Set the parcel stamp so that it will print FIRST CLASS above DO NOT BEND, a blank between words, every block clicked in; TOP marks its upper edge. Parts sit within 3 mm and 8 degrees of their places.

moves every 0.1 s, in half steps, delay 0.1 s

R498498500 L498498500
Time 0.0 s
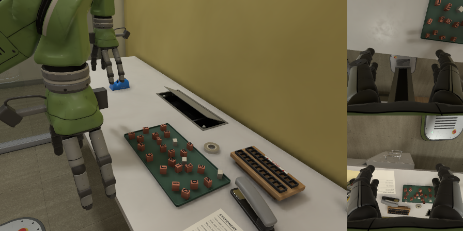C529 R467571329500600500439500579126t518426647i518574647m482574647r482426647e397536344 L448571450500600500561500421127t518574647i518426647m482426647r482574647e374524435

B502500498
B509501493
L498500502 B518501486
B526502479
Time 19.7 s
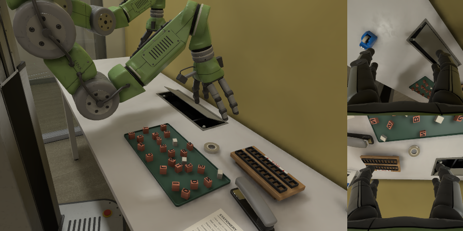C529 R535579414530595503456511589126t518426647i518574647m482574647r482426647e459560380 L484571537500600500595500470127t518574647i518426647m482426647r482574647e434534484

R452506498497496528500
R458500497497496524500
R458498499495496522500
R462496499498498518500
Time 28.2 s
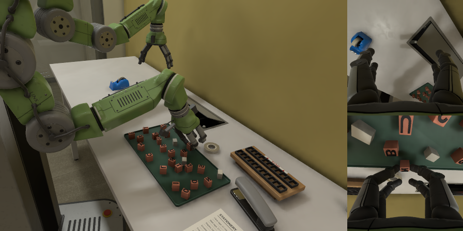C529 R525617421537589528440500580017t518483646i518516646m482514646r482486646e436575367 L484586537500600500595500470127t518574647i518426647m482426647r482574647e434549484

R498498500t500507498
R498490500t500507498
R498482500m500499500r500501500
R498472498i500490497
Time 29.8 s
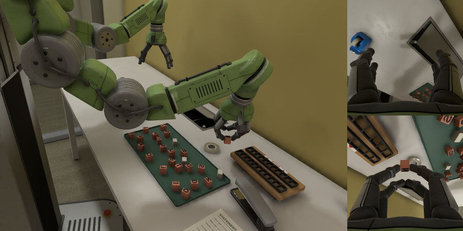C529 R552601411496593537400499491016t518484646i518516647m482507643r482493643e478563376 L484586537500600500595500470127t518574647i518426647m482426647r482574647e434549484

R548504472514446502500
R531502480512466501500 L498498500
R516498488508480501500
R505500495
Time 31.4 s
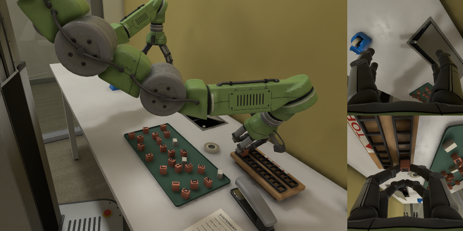C529 R562608406479588542410500456013t518486646i518515646m482505642r482495642e498551373 L485586537500600500595500470127t518574647i518426647m482426647r482574647e434549484

R498506500
hold
R498500498
hold
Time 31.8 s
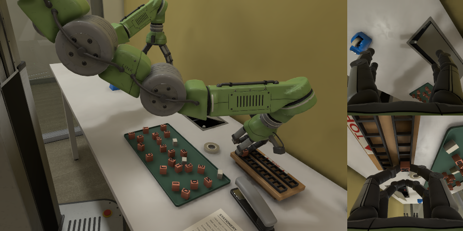C529 R562609406479588542410500456013t518486646i518515646m482505642r482495642e498551373 L484586537500600500595500470127t518574647i518426647m482426647r482574647e434549484

hold
Rt500523489i500466482m500476486r500524486
R498496500t500508497i500487496m500491496r500509496
R498498500t500499500i500500501m500501500r500499500
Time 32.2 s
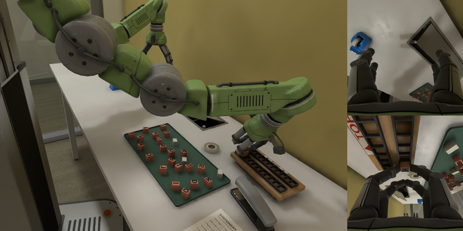C529 R562609406479588542410500456014t518486646i518515646m482505643r482495643e498551373 L484586537500600500595500470127t518574647i518426647m482426647r482574647e434549484

Rt500499500i500501500
Rt500499499i500501499m500501499r500499499
R498496500t500498500i500501499m500501500r500499500
Rt500496500i500503499m500503500r500497500
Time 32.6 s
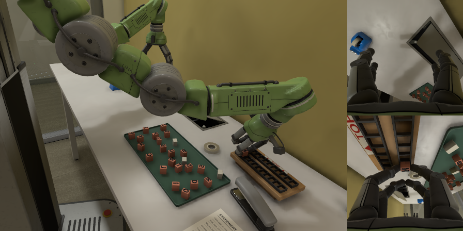C529 R562609406479588542410500456019t518483646i518518647m482507643r482493643e498551373 L484586537500600500595500470127t518574647i518426647m482426647r482574647e434549484

R496494500i500504500
R496488498t500498500i500502500m500506501r500494501
R498482498t500502501i500498501m500504504r500496504
R498478498t500504500i500496500
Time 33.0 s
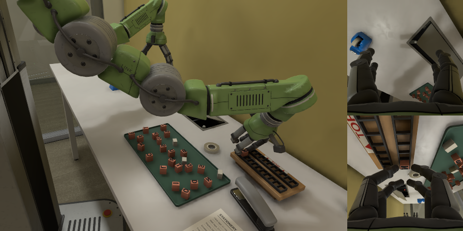C529 R562608405480588542410500456025t518480646i518521646m482511643r482489643e498551373 L484586537500600500595500470127t518574647i518426647m482426647r482574647e434549484

R498480500t500504500i500495500m500500502
R498488500t500505500i500495500m500496501r500504501
Rt500505500i500495500m500495500r500505500
Rt500505500i500495500m500495500r500506500
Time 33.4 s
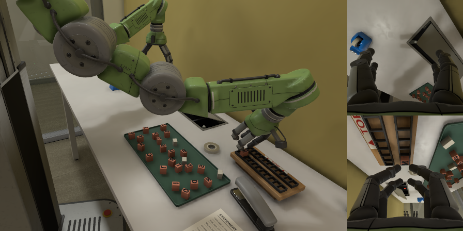C529 R562605406480588542410500456014t518485647i518515647m482512647r482488647e498550373 L484586537500600500595500470127t518574647i518426647m482426647r482574647e434549484

Rt500505500i500495500m500494500r500506500
Rt500505500i500495500m500495500r500505500
Rt500505500i500495500
R498500500t500505500i500495500r500503499
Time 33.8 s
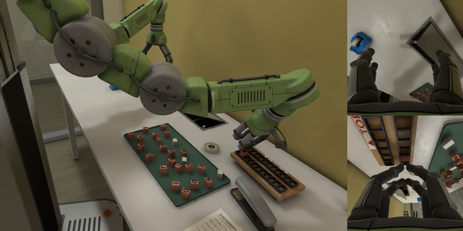C529 R562605406479588542410500456002t518492647i518510647m482507648r482493648e498550373 L484586537500600500595500470127t518574647i518426647m482426647r482574647e434549484

R496510500t500502499i500496498m500493497r500507497
R494520499t500512494i500482491m500480490r500520490
R490524499t500515492i500477488m500475486r500525486
R488530499t500523486i500468479m500465475r500535475
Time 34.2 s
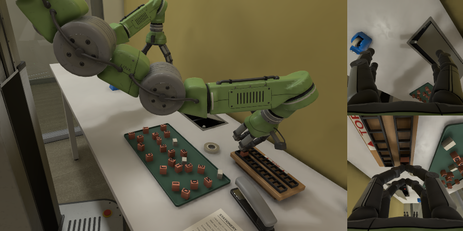C529 R562606406480589542410501456000t518495646i518506645m482505647r482495647e498551373 L484586537500600500595500470127t518574647i518426647m482426647r482574647e434549484

R490530499t500528481i500461471m500458467r500542467
R490526499
R496504498m500459468
R504482499t501527483i500462473
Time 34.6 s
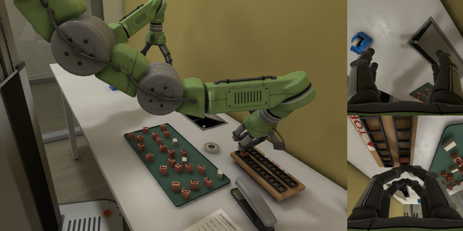C529 R562606406481589542410502456000t517496645i518505644m482504646r482495647e498551373 L484586537500600500595500470127t518574647i518426647m482426647r482574647e435549484

R504478499
R500482500i500462472r500541468
Rt500527482
hold
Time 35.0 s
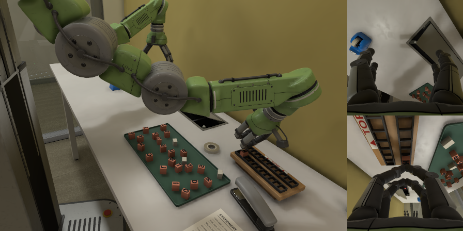C529 R563604406479588542410500456000t518496645i518505645m482504646r482495647e498550373 L485586537500600500595500469127t518574647i518426647m482426647r482574647e434549484

hold
hold
R495500493500506500500t501523484i500465475m500463472r500537472
R483498488500512500500t501509493i500483489m500482487r500519487
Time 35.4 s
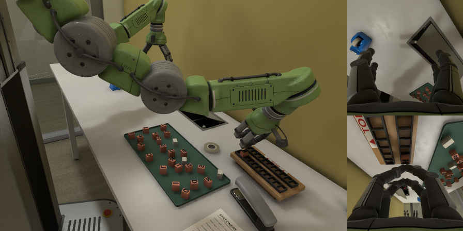C529 R563604406480588542410500456000t518496645i518505645m482504646r482495647e499550373 L484586537500600500595500470127t518574647i518426647m482426647r482574647e434549484

R468498478500522500500t500491500i500505500m500506498r500495498
R456498468500534500500t500485501i500515502m500515500r500485500
R443500459500546500500t500487502m500515502
R435502452500552500500i500511502m500511502
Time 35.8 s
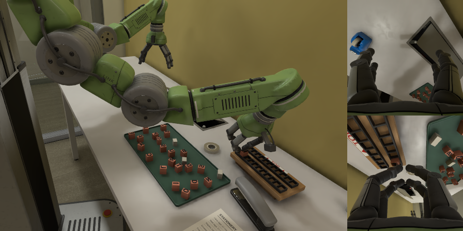C529 R556603400489589545403500475012t518485645i518512646m482513645r482488645e489557370 L484586537500600500595500470127t518574647i518426647m482426647r482574647e434549484

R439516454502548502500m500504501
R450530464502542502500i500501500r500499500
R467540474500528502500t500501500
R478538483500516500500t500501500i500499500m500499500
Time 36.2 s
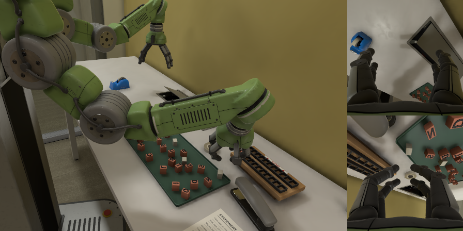C529 R545608392504588547400500508023t518480647i518519647m482520647r482481646e469567367 L484586537500600500595500470127t518574647i518426647m482426647r482574647e434549484

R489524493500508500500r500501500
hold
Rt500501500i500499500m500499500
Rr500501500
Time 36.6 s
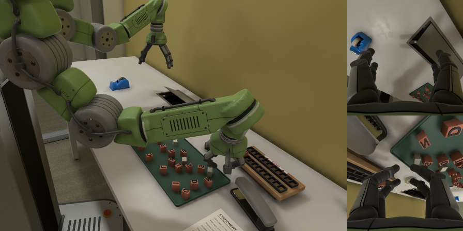C529 R544612390506588546401500513021t518482646i518518647m482519647r482481646e464570366 L485586537500600500595500470127t518574647i518426647m482426647r482574647e435549484

R498496500498500500500t500497500i500503500m500502500r500498500
R497480506494504501500t500497500i500503500
R494464513488512502500
R491464527481522504500
R485474542477532507500e489502525
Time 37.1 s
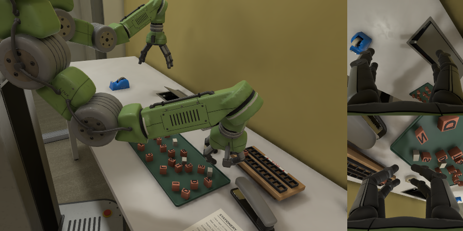C529 R543608391507591542402500517026t518479646i518521647m482520647r482480646e463569367 L485586537500600500595500470127t518574647i518426647m482426647r482574647e434549484

R471486555475546509500
R458494561476556511500
R443502557485560510500
R429506550491560507500
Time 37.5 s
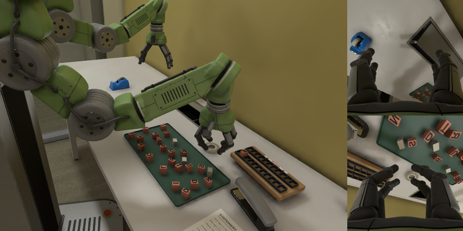C529 R538605402512597522412500547026t518479646i518521647m482521647r482479646e459569373 L484586537500600500595500470127t518574647i518426647m482426647r482574647e435549484

R429518538498552502500
R438528529504540499500
R454530516506526497500
R471524508505516495500
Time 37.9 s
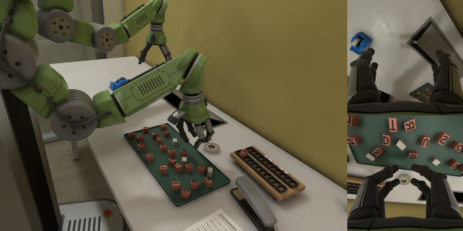C529 R524609410517598513435501576026t518479646i518521647m482521647r482479646e446571372 L484586537500600500595500470127t518574647i518426647m482426647r482574647e435549484

R488514502
hold
R498500498502500500500
hold
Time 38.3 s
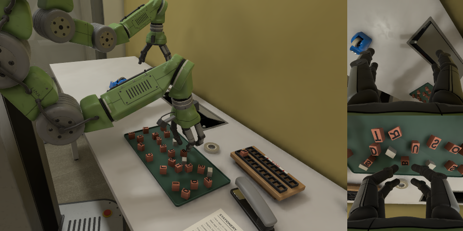C529 R520612411520597514441501581026t518479646i518521647m482521647r482479646e441572370 L484586537500600500595500470127t518574647i518426647m482426647r482574647e435549484

hold
R500512500
R500526500
R500528500500502500500
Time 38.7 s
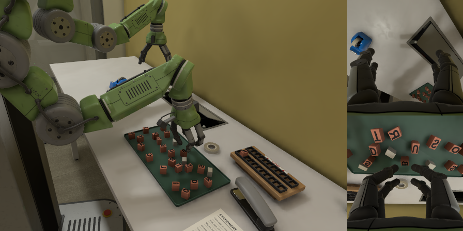C529 R520613411520597515441500581026t518479646i518521647m482521647r482479646e441572370 L484586537500600500595500470127t518574647i518426647m482426647r482574647e435549484

R498522500t500502500i500497500m500497500r500502500
R498512498t500505500i500495500m500495500r500504500
R498506498500500500500i500495500m500495500r500504500
Rt500505500i500495500m500496500r500505500
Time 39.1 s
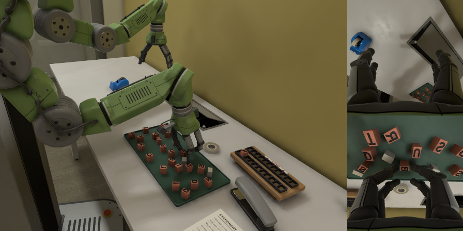C529 R520618411520597514442500581022t518481646i518519647m482518647r482481646e440573370 L484586537500600500595500470127t518574647i518426647m482426647r482574647e435549484

Rt500501499i500497499m500497499r500502499
Rt500504498i500492497m500493497r500506498
Rt500506497i500490496m500491496r500508497
R498498500
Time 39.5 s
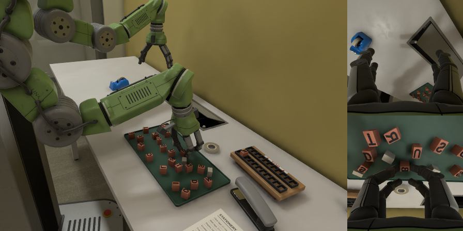C529 R520618411520597514442500581017t518483646i518516646m482513646r482486646e440573370 L484586537500600500595500470127t518574647i518426647m482426647r482574647e435549484

R498490500t500507498
R498482498i500491497
R498472498m500499500
R500462498
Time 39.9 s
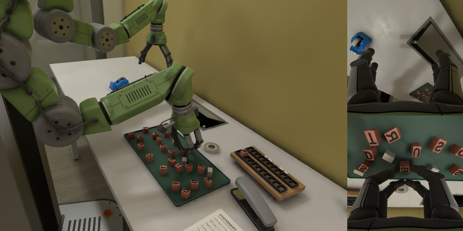C529 R520616411520597514442500581016t518484646i518516646m482507643r482492644e440573370 L484586537500600500595500470127t518574647i518426647m482426647r482574647e435549484

R506450497500506500500
R517442494500516500500
R530450488500528500500
R545464481500542500500
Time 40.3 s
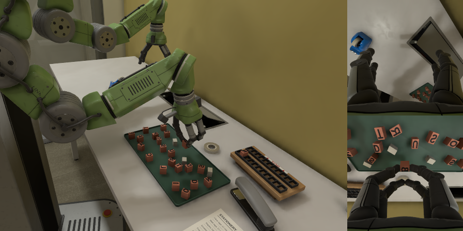C529 R522607411521597513446500584016t518484646i518516646m482507643r482492644e443570371 L484586537500600500595500470127t518574647i518426647m482426647r482574647e435549484

R561478475500560500500
R576490469500574500500
R585496464500584500500
R587498462500588498500e576480523
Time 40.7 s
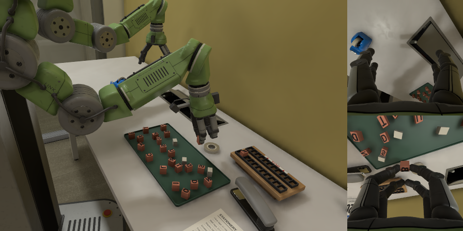C529 R535602406524597504484500599016t518484646i518516646m482507643r482492644e453567375 L484586537500600500595500470127t518574647i518426647m482426647r482574647e435549484

R587498462500590498500e580476522
R583498462498590498500e584468522
R579500463498586498500e584462520
R573504467500580498500e581460516
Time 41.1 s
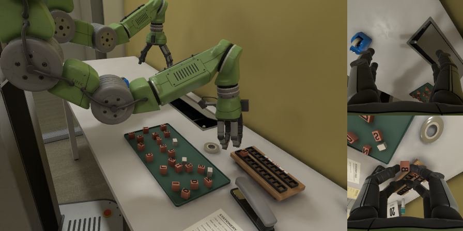C529 R554602398521597488548500588016t518484646i518516646m482507643r482492644e470561380 L485586537500600500595500470127t518574647i518426647m482426647r482574647e435549484

R562506473500566498500e571462513
R547504480500552498500e557466509
R530502488500536498500e537476507
R515500492500522498500e522486503
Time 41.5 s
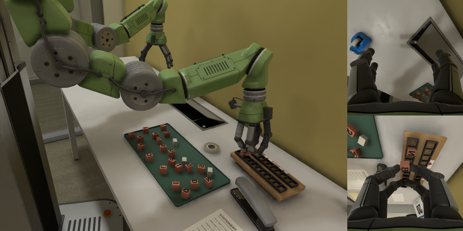C529 R567603392513597479584501555016t518484646i518516646m482507643r482492644e486553383 L485586537500600500595500470127t518574647i518426647m482426647r482574647e434549484

R507500495e510494501
R500502496500504500500e504498500
R500502498e502500500
hold
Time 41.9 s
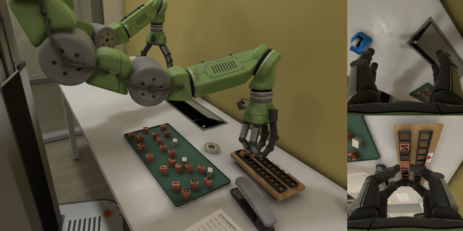C529 R569603391511597478589500545016t518484646i518516646m482507643r482492644e489551383 L484586537500600500595500470127t518574647i518426647m482426647r482574647e434549484

hold
hold
R496508500t500514494i500480492m500489495r500511495
R496518500t500524488i500467482m500477486r500524486
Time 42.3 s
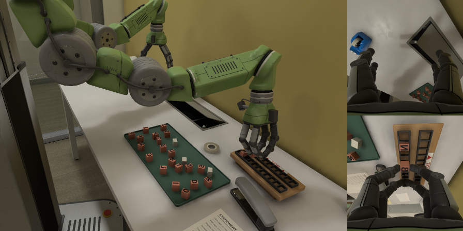C529 R570604391511597478589500545016t518484646i518516646m482506643r482492644e489551383 L484586537500600500595500470127t518574647i518426647m482426647r482574647e434549484

R498522500t500529483i500460474m500470479r500531479
R500518500i500460474
R498514500t500529483i500459473m500470479r500530479
R496510498t500529484
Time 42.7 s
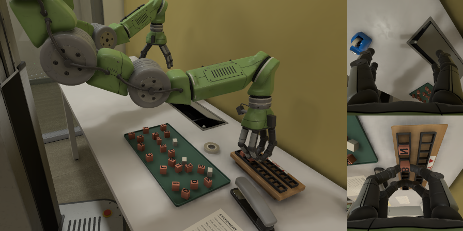C529 R569608392511597478589500545013t518486645i518515646m482504642r482494642e489552383 L484586537500600500595500470127t518574647i518426647m482426647r482574647e434549484

R498508498
R498508498
hold
hold
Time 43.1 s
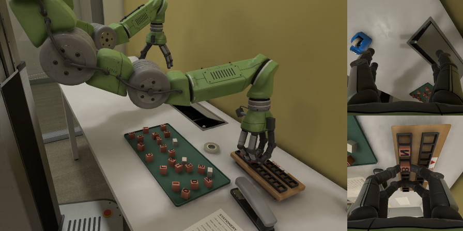C529 R569610391511597478589500545013t518486645i518515646m482504642r482494642e488553383 L484586537500600500595500470127t518574647i518426647m482426647r482574647e434549484

hold
R498498500
hold
hold
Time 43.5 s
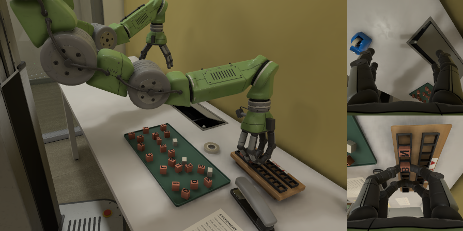C529 R569610391511597478589500545013t518486645i518515646m482504642r482494642e488553383 L484586537500600500595500470127t518574647i518426647m482426647r482574647e434549484

Rt500515493i500477489m500484491r500517491
R498496500t500499500i500499500m500499500r500501500
Ri500501500m500501500r500499500
R498500500t500499500i500501500m500501500r500499500
R498500498t500499499i500501499m500501499r500499499
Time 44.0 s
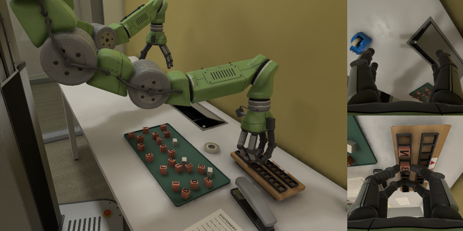C529 R569610392511597478589500545018t518484646i518517646m482506643r482492643e488553383 L484586537500600500595500470127t518574647i518426647m482426647r482574647e434549484

R498498498t500498500i500502500m500502500r500498500
R498496498t500497500i500503500m500502500r500498500
R498494498t500498500r500498500
R498488498m500508502r500493502
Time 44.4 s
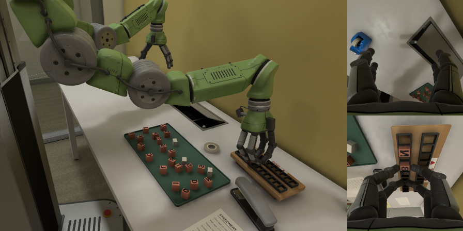C529 R569610391511597478589500545022t518481646i518520646m482508643r482490643e488553383 L484586537500600500595500470127t518574647i518426647m482426647r482574647e434549484

R498482500t500501501i500498500m500505504r500496503
R498480500t500502501i500496500m500502503r500498503
R498480500t500503501i500496500m500500502
R498488498t500504500i500496500m500496500r500503500
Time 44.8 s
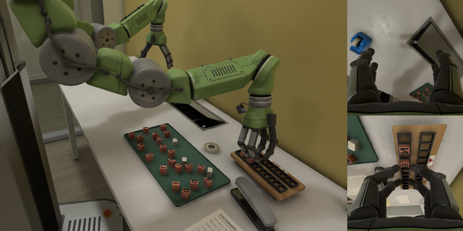C529 R569606392511597478589500545020t518482646i518518646m482513646r482486646e489552383 L484586537500600500595500470127t518574647i518426647m482426647r482574647e434549484

Rt500505500i500496500m500496500r500504500
Rt500505500i500496500m500496500r500504500
Rt500504500i500496500m500496500r500504500
Rt500504500i500496500m500496500r500504500
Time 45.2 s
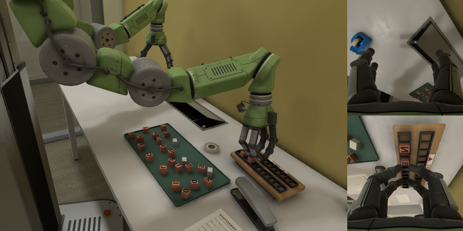C529 R569605391511597478589500545010t518488646i518514646m482509646r482490646e489551383 L484586537500600500595500470127t518574647i518426647m482426647r482574647e434549484

Rt500505500i500496500m500496500r500504500
R498502500i500495500r500504500
R496510498t500505500i500495500r500504500
R494520497i500495500
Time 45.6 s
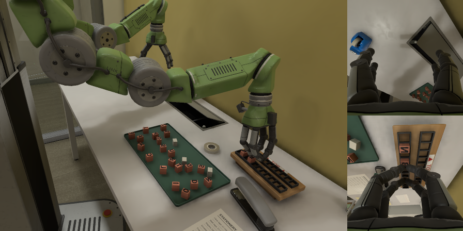C529 R569606392511597478589500545000t518493646i518509646m482506647r482493647e489552383 L484586537500600500595500470127t518574647i518426647m482426647r482574647e434549484

R492524497t500502499i500496499m500495498r500505498
R491532495t500514493i500480490m500478489r500522489
R491532495t500524486i500466478m500464476r500535476
R494526497t500528481i500460470m500458467r500541467
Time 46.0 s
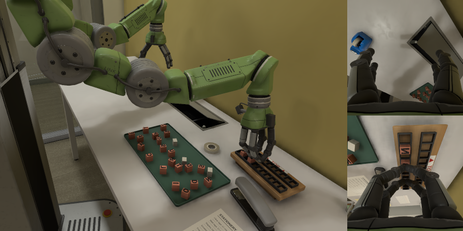C529 R569607391512597479589499545000t518496645i518506645m482505647r482495647e488552383 L484586537500600500595500470127t518574647i518426647m482426647r482574647e435549484

R502504498i500461471m500459468r500541468
R508482501
R508478501
R500484500
